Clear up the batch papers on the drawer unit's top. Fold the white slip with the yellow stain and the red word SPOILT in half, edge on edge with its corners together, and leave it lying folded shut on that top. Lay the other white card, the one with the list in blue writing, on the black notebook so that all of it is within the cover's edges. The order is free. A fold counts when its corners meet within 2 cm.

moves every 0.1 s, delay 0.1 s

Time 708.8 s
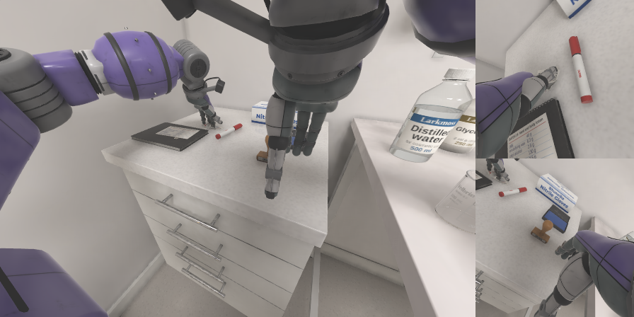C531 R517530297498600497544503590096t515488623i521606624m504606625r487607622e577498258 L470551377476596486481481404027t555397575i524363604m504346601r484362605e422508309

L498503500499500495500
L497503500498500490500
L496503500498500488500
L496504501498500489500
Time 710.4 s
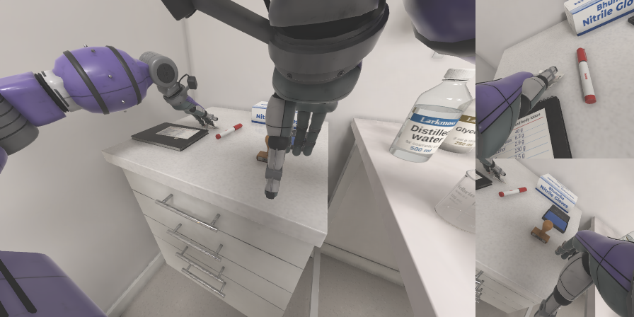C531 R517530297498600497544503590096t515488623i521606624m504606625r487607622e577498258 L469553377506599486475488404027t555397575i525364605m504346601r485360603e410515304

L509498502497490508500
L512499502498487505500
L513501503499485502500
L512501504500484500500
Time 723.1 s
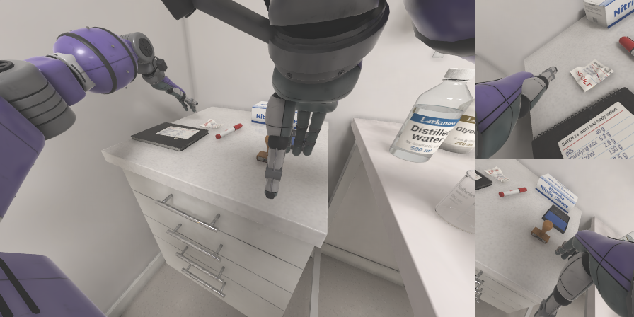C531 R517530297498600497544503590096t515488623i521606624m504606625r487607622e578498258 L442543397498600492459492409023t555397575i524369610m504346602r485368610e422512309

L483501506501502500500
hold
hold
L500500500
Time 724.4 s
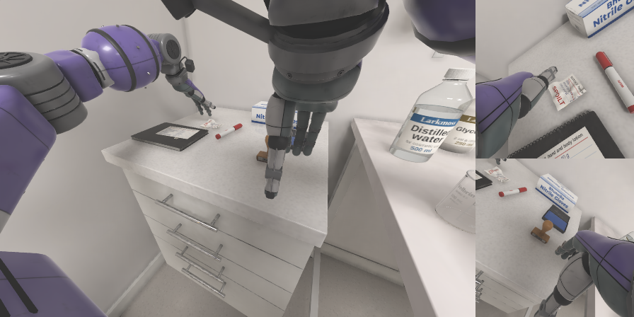C531 R517530297498600497544503590096t515488623i521606624m504606625r487607622e577498258 L466545391494599486462485409023t555397575i524370610m504346602r485368610e427509311

L510512496
L503512499
L500510501
L499509501
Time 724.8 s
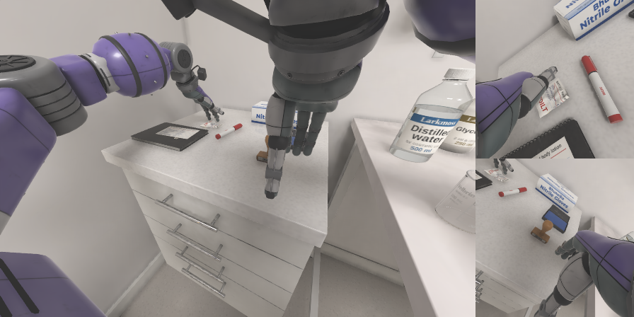C531 R517530297498600497544503590096t515488623i521606624m504606625r487607622e577498258 L470550389495599486462485409023t555397575i524370610m504346602r485368610e426511311

L499506500
L499504498
L497504495501500499500
L496504492503500499500
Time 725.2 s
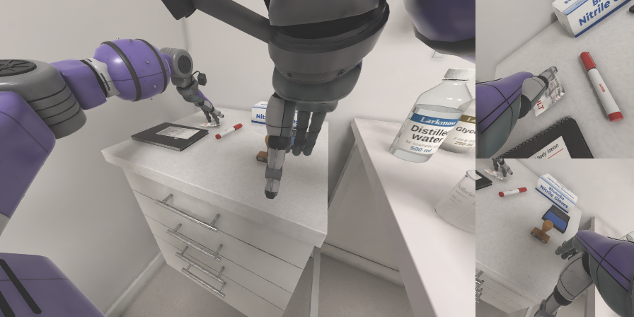C531 R517530297498600497544503590096t515488623i521606624m504606625r487607622e577498258 L470552389495599487462486409024t555397575i524368609m504346602r485368609e423511310

L494505491504500498500r500502502
L495506490505500498500
L495507490505500498500
L495507490505500497500r500503502
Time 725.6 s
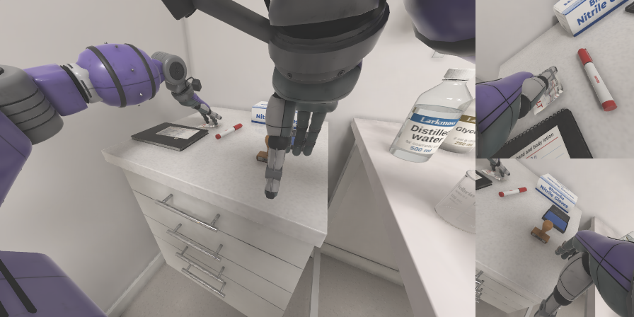C531 R517530297498600497544503590096t515488623i521606624m504606625r487607622e577498258 L468554385498600495461494408024t555397575i524368609m504346602r485368609e414513306

L496507492504500497500r500504502e483511492
L497506494503500498500r500503501
L498505496502500499500r500504502
L498504496501500499500
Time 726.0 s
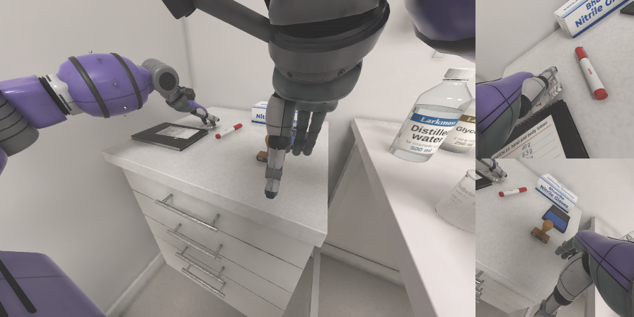C531 R517529297498600497544504590096t515488623i521606624m504606625r487607622e577498258 L467556382502600502461503408024t555397575i524368609m504346602r485369609e407517302

Lr500503503
L499502499
Lr500503504
hold
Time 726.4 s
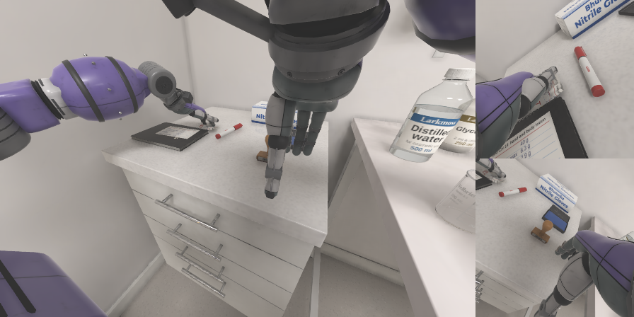C531 R517529297498600497544503590096t515488623i521606624m504606625r487607622e577498258 L467556382503600504461505408024t555397575i524369610m504346602r485369610e406517302

hold
L501503498498497500500r500502501
L503503497498495499500r500497496
L503503496498494499500r499495494
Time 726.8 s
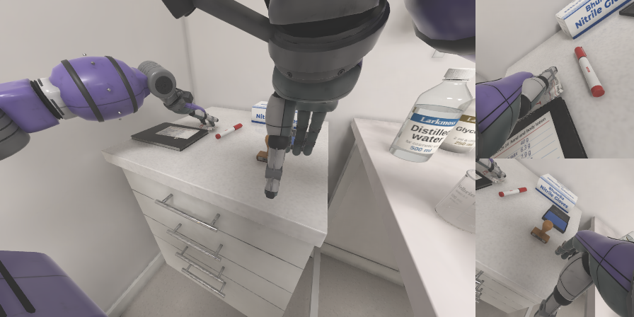C531 R517529297498600497544503590096t515488623i521606624m504606625r487607622e577498258 L467556381503600504464505407024t555397575i524369610m504346602r484367610e406517301

L503502496498493499500r500500499
L502502496499494499500r500503502
L502501497499495500500
L501501497499496500500
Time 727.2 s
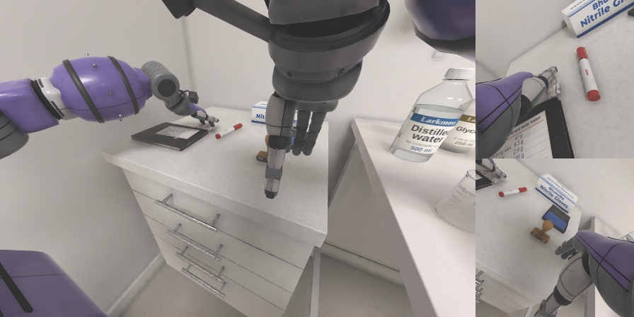C531 R517529297498600497544503590096t515488623i521606624m504606625r487607622e577498258 L468556379505600504473505404025t555397575i525367608m504346602r484366607e406517301

L501501498499497500500
hold
hold
hold
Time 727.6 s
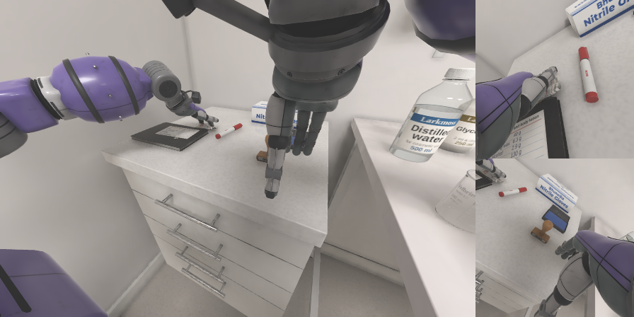C531 R517529297498600497544503590096t515488623i521606624m504606625r487607622e577498258 L469556379505600504476505403024t555397575i525368609m504346602r484366607e406516301

L501497501497500502500
L501492503495500503500r500502502
L501485504495501503500
L498479504496502503500
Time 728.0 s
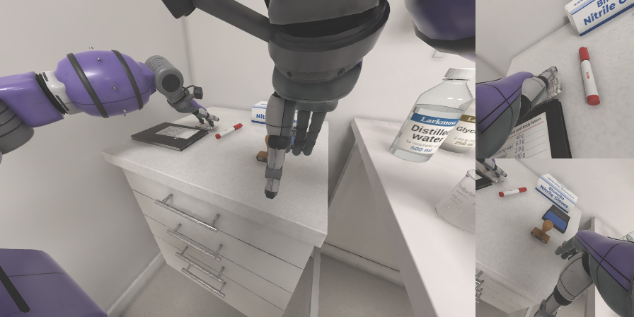C531 R517529297498600497544503590096t515488623i521606624m504606625r487607622e577498258 L469553380502600498475498403024t555397575i524369610m504346602r484368609e410514303

L490477507496504502500
L481479511496506501500
L484488509498504501500
hold
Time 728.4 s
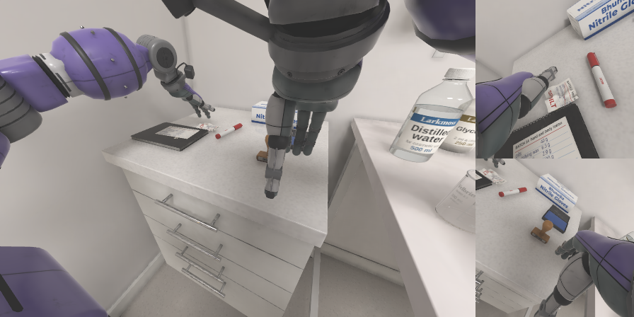C531 R517529297498600497544503590096t515488623i521606624m504606625r487607622e577498258 L463545383499600493469493405023t555397575i524370610m504346602r484368609e413511304

hold
L490499504500501500500
L479499510500503500500
L469499514500504500500
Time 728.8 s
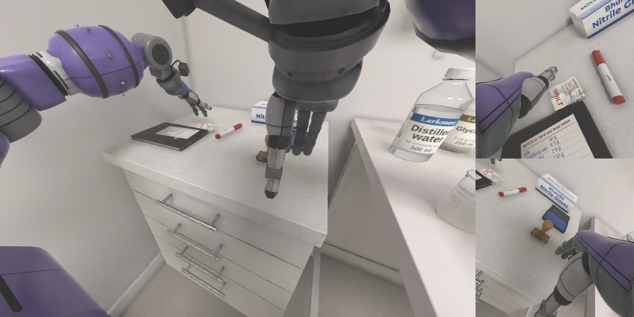C531 R517529297498600497544503590096t515488623i521606624m504606625r487607622e577498258 L458544385499600493467493406023t555397575i524370610m504346602r484368609e412511304

L464498516500505500500
L461498518500505500500
L461498518500505500500
L469498514500504500500
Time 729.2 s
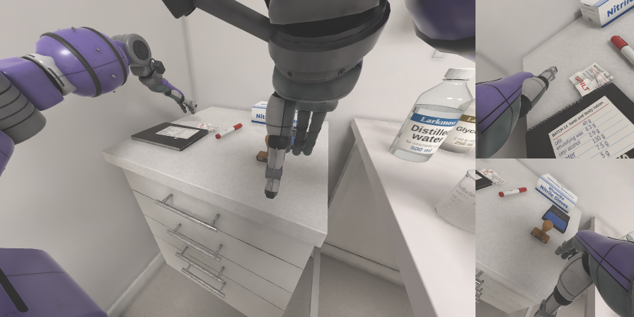C531 R517529297498600497544503590096t515488623i521606624m504606625r487607622e577498258 L442543393499600493460493409023t555397575i524370610m504346602r484368609e414512305

L479499509500503501500
L489499505
L497500502501500500500
hold
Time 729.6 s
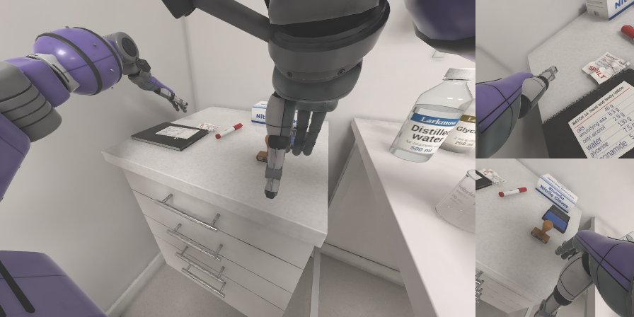C531 R517529297498600497544503590096t515488623i521606624m504606625r487607622e577498258 L436543395498600493457493410023t555397575i524370610m504346602r484368609e417512307

hold
L498487490
L496475479
L494470469
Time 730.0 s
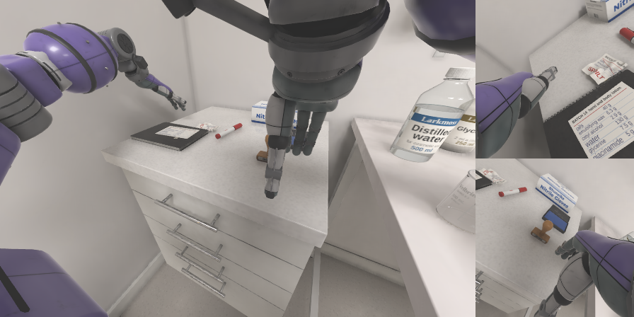C531 R517529297498600497544504590096t515488623i521606624m504606625r487607622e577498258 L435538391498600494458494410023t555397575i524370610m504346602r484368609e412510304

L493470463
L491472458
L490474454
L490478456
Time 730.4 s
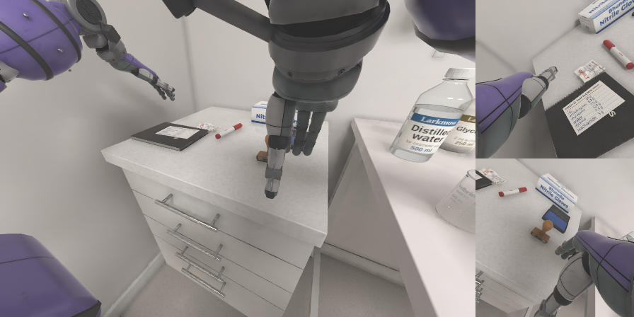C531 R517529297498600497544504590096t515488623i521606624m504606625r487607622e577498258 L431526373498600494458494409023t555397575i524370610m504346602r484368609e399511293

L490483461
L491489468
L493492476
L496495487
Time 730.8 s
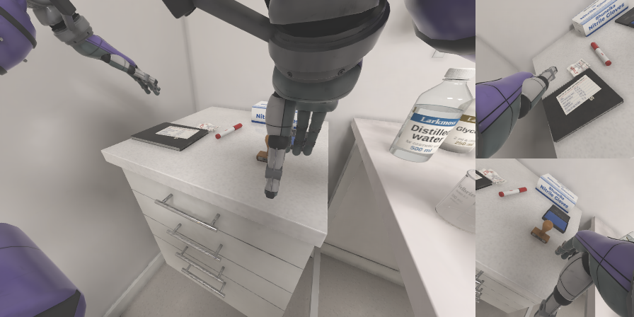C531 R517529297498600497544504590096t515488623i521606624m504606625r487607622e577498258 L428520359498600494458494409023t555397575i524370610m504346602r484368609e392515287

hold
hold
hold
hold
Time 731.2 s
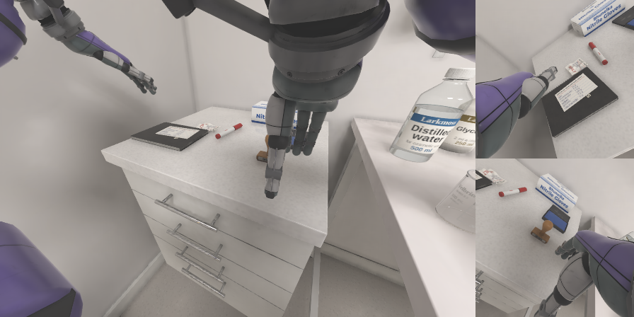C531 R517529297498600497544503590096t515488623i521606624m504606625r487607622e577498258 L427519358498600493458493410023t555397575i524370610m504346602r484368609e392515287

hold
hold
hold
hold
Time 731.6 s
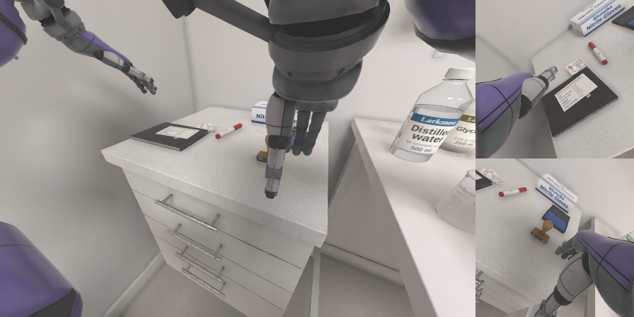C531 R517529297498600497544503590096t515488623i521606624m504606625r487607622e577498258 L427519358498600493458493410023t555397575i524370610m504346602r484368609e392514287

hold
hold
hold
hold
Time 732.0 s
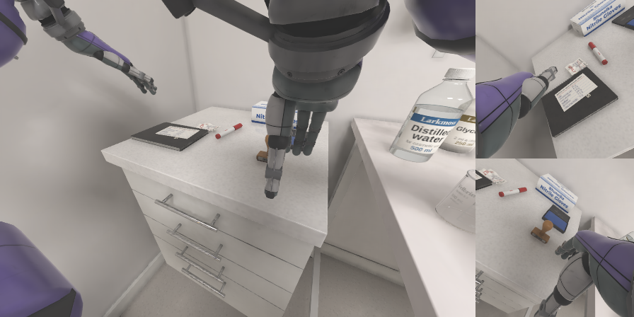C531 R517529297498600497544503590096t515488623i521606624m504606625r487607622e577498258 L427519358498600493458493410023t555397575i524370610m504346602r484368609e392514287

done
